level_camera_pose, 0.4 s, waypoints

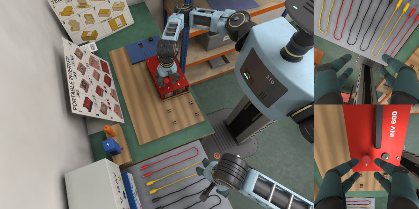R 2 768 502, 0 100 0, 94 0 33, 34, tips 19 -25 131, 19 25 131, -19 25 131, -19 -25 131. L 151 713 50, 0 100 0, -72 0 69, 66, tips 18 41 131, 19 -41 131, -19 -41 131, -19 41 131. Base. Camera 896, -6 90 43, 100 6 0
R500692376500600500594500533034t500500500i500500500m500500500r500500500 L538678262500600500428500569066t500500500i500500500m500500500r500500500 B500500500

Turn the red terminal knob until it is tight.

R501698375500600500590500543034i500501500r500499500 L538678263500600500428500569066t500501500
